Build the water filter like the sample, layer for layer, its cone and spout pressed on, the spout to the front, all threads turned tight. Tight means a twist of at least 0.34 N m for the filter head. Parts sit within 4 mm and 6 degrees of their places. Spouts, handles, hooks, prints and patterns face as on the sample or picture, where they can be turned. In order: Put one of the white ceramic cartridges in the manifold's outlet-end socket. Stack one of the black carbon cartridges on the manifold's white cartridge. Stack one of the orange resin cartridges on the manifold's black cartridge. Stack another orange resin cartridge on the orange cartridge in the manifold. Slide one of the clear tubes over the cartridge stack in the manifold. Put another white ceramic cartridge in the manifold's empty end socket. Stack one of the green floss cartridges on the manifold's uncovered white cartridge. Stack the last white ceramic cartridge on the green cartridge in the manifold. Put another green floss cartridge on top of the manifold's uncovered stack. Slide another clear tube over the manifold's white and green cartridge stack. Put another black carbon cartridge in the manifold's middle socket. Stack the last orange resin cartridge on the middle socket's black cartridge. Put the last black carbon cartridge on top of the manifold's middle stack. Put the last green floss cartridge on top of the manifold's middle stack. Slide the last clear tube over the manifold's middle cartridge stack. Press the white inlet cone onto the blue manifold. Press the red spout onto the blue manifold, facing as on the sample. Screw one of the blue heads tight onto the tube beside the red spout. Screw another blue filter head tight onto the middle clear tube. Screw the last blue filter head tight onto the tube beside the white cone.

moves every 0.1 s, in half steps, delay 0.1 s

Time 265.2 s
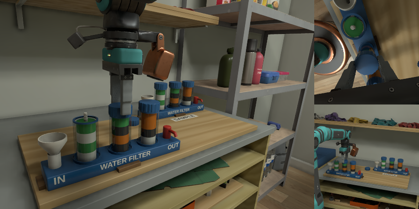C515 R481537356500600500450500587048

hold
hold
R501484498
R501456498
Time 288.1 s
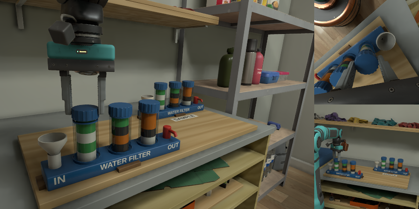C515 R466536345500600500400500498049

R500498498500656498500
R500498498500656500500
R499498498500656500500
R502498499500654500500
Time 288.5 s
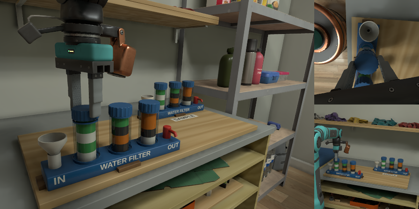C515 R466536345500600500432500573049

R501498499500654500500
R501498498500654500500
R501498498500654500500
R500498500500646500500
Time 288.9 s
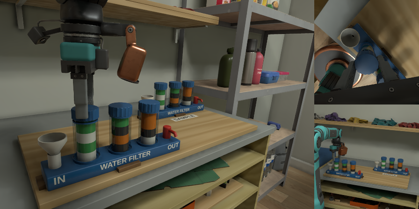C515 R466536345500600500498500600049

R502498500500608500500
R502498499500564500500
hold
hold
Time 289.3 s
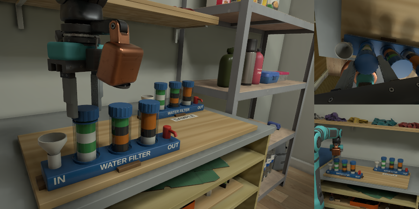C515 R466536345500600500553500585049

hold
hold
R502498499500454500511
R502498499500408500500
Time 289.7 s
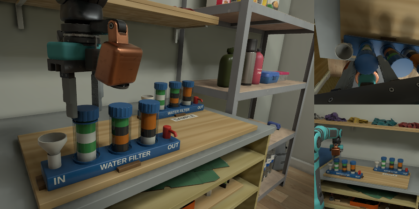C515 R466536345500600500550500586060

R501498497500368500500
R499498498500352500500
R500498498500348500500
R500498498500346500500
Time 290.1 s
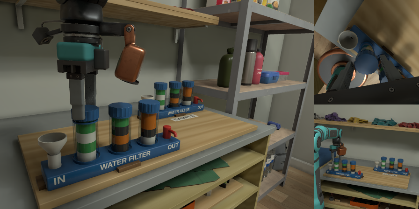C515 R466536345500600500489500599060

R500498498500346500500
R501498498500346500500
R501498498500346500500
R503498497500346500500
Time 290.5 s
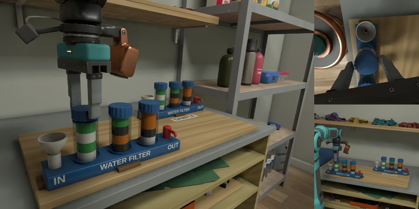C515 R466536345501600500414501550060

R503498498500346500500
R503498497500344500500
R502498498500344500500
R502498498500346500500
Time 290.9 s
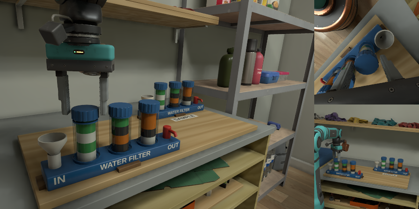C515 R466536344501600500405501469060

R503498499500346500500
R503498499499346502500
R503498500499346501500
R503498500498346501500
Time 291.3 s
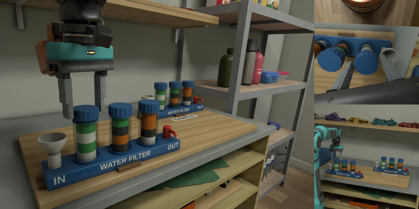C515 R466536344500600500449501414060

R502498499500346500500
R502498500500346500500
R500498500500346498500
R500498500498346498500
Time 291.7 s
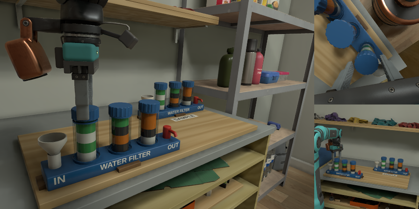C515 R466536344500600501539500408060

R500498500498346499500
R501498498498346499500
R501496499500346500500
R502498499500344500500
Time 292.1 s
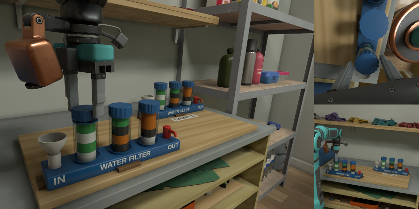C515 R466536345500600500594500467060

R502498499500344500500
R502498500500352500500
R500498500500392500500
R501498498
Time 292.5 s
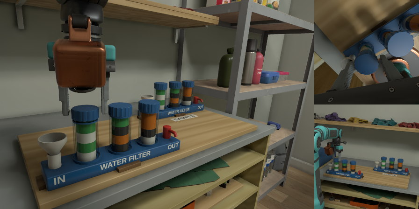C515 R466536345500600500593500538060

hold
hold
R501498498500498500500
hold
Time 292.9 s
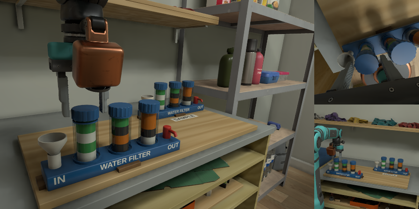C515 R466536345500600500585500553060

hold
R503498499500546500482
R503498499500592500500
R503498499500632500500
R503498499500648500500
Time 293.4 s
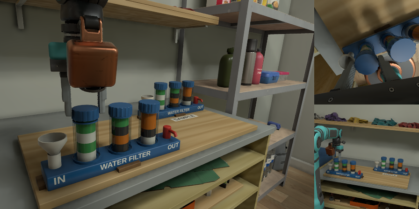C515 R466536345500600500592500538049

R502498498500652500500
R502498498500654500492
R502498498500654500500
R501498497500654500500
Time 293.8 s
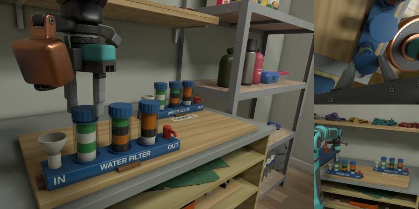C515 R466536345500600500587500451049

R500498497500654500500
R503498497501654501500
R502498497502654501500
R501498498502654501500
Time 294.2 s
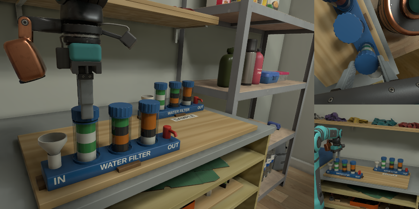C515 R466537345500600500522500402049

R500498498500656500500
R500498498500656500500
R501498497502654499500
R501498497502654499500
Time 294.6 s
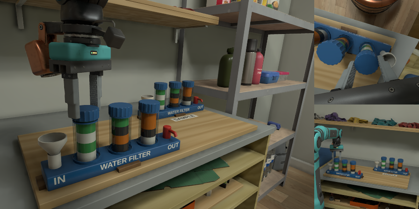C515 R466537345500600500442500418049

R500498497502654499500
R501498498501654498500
R501498498501654498500
R500498498502654499500
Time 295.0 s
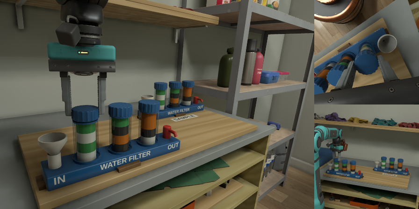C515 R466537345500600500401500488049

R500498498502654498500
R500498498502654500500
R499498498500654500500
R502498499500656500500
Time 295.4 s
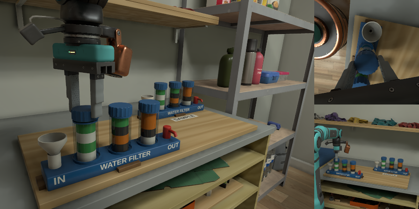C515 R466537345500600500418500557049

R501498499500656500500
R501498498500656500500
R501498498500654500500
R502498500500646500500
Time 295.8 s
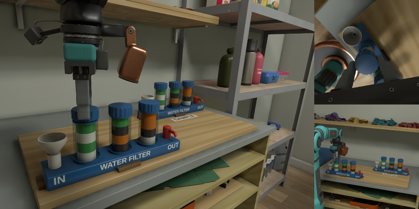C515 R466537345500600500498500600049

R502498500500608500500
hold
hold
hold
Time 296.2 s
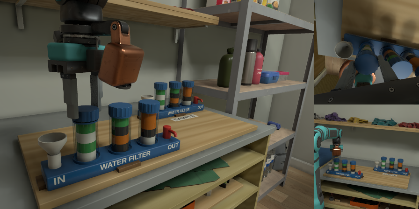C515 R466537345500600500551500586049

hold
hold
R502498499500456500511
R502498499500408500500
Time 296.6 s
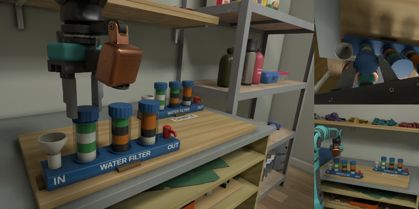C515 R466537345500600500552500585049

R501498497500368500500
R499498498500352500500
R500498498500348500500
R500498498500348500500
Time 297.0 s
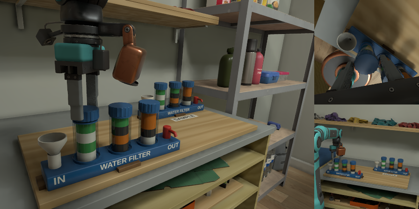C515 R466537345501600500489500599060

R500498498500346500500
R502496496500346500500
R502498497500346500500
R503498497500346500500
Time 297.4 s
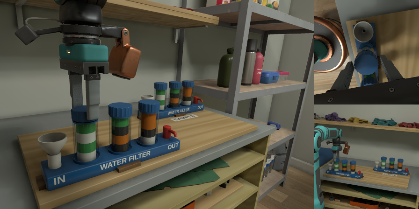C515 R466537345501600500419501559060

R502498499500346500500
R502498499500346500500
R502498500500346500500
R502498498500346500500
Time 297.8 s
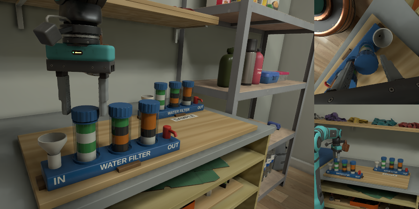C515 R466537344501600500402501479060

R503498499498346499500
R503498499498346499500
R503498500497346500500
R502498499498346501500
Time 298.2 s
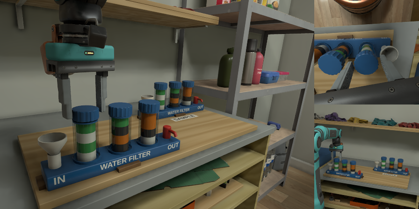C515 R466537344501600500449501414060

R502498499498346501500
R502498500500346500500
R502498500500346500500
R502498498500346500500
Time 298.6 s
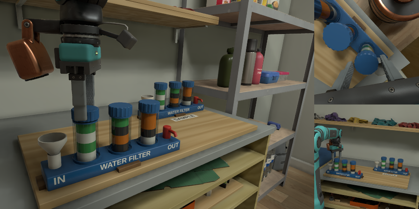C515 R466537344501600500520500402060

R501498498498346499500
R501498498498346499500
R500498500499346499500
R500498500500346500500
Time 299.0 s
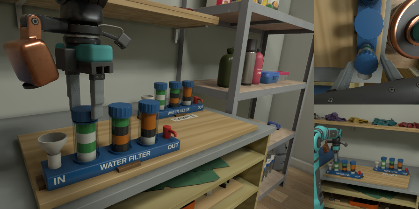C515 R466537344500600500586500449060

R500498500500346500500
R502498500500354500500
R502498498500392498500
hold
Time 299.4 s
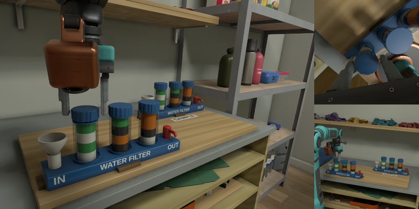C515 R466537345500600501593500537060

R501498498500474500500
hold
hold
hold
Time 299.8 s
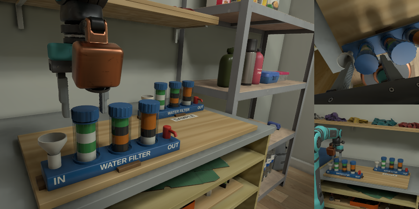C515 R466537345500600500585500553060

R501498498500546500482
R501498498500594500500
R501498498500632500500
R503498499500648500500
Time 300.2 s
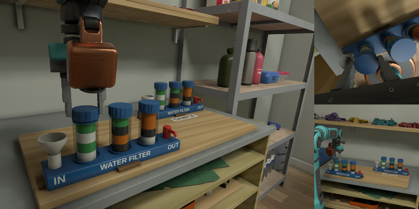C515 R466537345500600500596500529049

R502498498500652500492
R502498498500654500500
R502498498500654500500
R501498497500654500500
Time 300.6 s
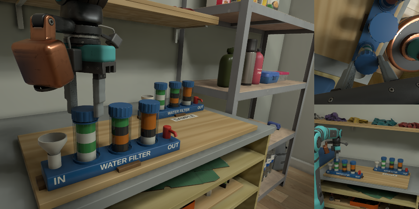C515 R466537345500600500591500459049

R500498497500654500500
R503498497501654501500
R502498497502654501500
R501498496502654501500
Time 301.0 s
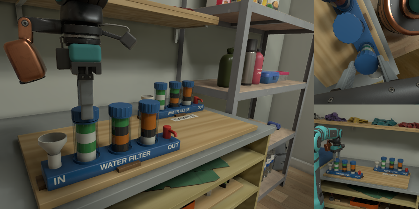C515 R466537345500600500522500402049

R500498498502654500500
R500498498500656500500
R499498498500656500500
R501498497502654499500
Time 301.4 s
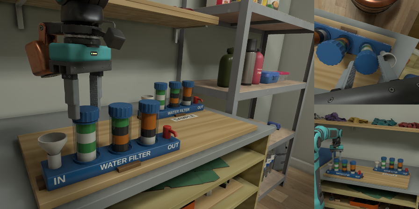C515 R466537345500600500442500419049

R500498497501654499500
R501498498501654498500
R501498498501654498500
R500498498502654498500
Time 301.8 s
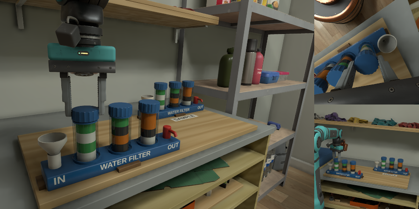C515 R466537345500600500402500478049

R500498498502654498500
R500498498502654498500
R499498498500654500500
R502498499500654500500
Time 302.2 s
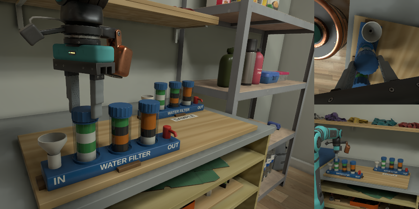C515 R466537345500600500424500565049

R501498499500654500500
R501498498500656500500
R503498499500656500500
R502498500500648500500
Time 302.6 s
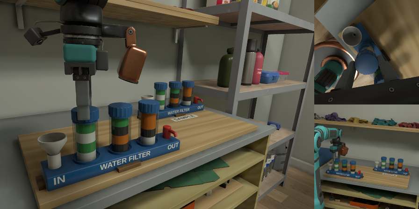C515 R466537345500600500498500600049

R502498500500608500500
R502498499500562500500
hold
hold
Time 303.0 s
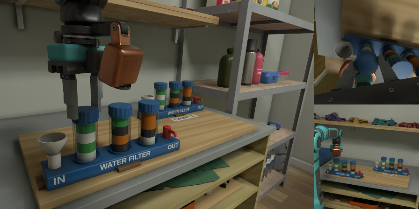C515 R466537345500600500551500586049

hold
hold
R502498499500456500511
R502498499500412500500
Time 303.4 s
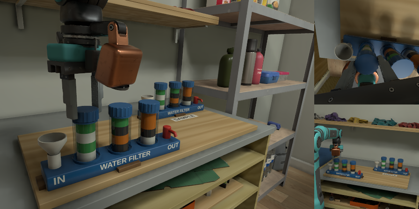C515 R466537345500600500553500585050

R502498499500374500500
R499498498500358500500
R500498498500352500500
R500498498500350500500
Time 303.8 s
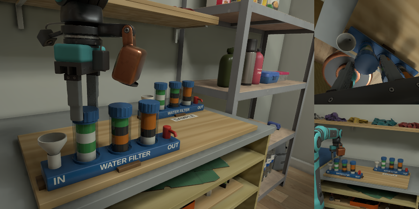C515 R466537345500600500492500600060

R502498498500350500500
R503496499500352500500
R502496497500352500500
R501498499500352500500
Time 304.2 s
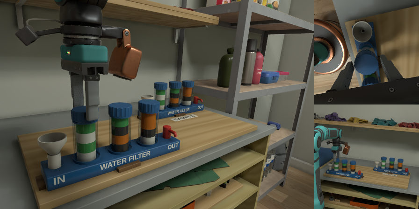C515 R466537345501600500422501563060

R501498497500350500500
R501498497500350500500
R502498498500350500500
R502498498500352500500
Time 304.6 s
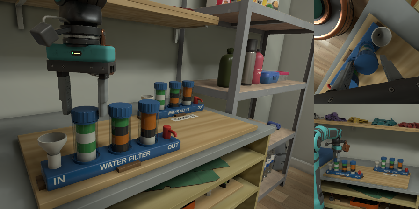C515 R466537344501600500401501487060

R502498499500352500500
R503498499500352500500
R503498500497350500500
R503498500497350500500
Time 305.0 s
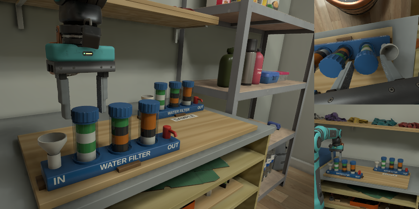C515 R466537344501600501440501420060

R502498499497350499500
R502498499500352500500
R502498498500352500500
R502498500500352500500
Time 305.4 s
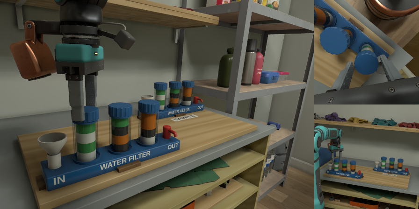C515 R466537344501600500517500401060

R502498501498350499500
R502498501498358499500
R501498498500396500500
R502498499500440500500
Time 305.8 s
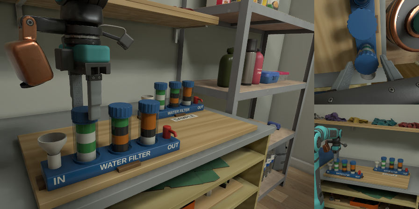C515 R466537345501600500582500442060

hold
hold
hold
hold
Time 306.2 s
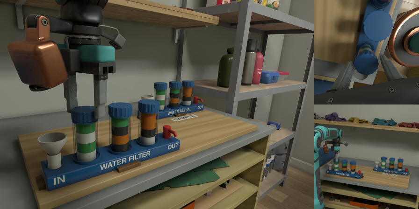C515 R466537345500600500591500458060

R501498497500544500482
R501498497500590500500
R501498497500628500500
R501498497501642502500
